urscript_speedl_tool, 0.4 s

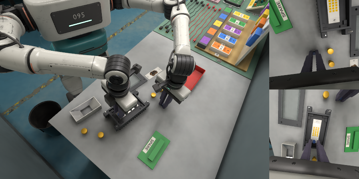R -22 556 252, 0 100 0, 66 0 -75, 19. L 173 598 319, 0 100 0, -65 0 76, 12. Base. Camera 613, 6 84 55, 100 -7 0

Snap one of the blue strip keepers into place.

speedl(in_tool([0.001, 0.001, 0.005, 0.00, 0.00, 0.00]), a=5) # right
rq_move(255) # right
speedl(in_tool([0.000, 0.000, 0.000, 0.00, 0.00, 0.00]), a=5) # left
rq_move(255) # left
set_base([0.000, 0.000, 0.000])
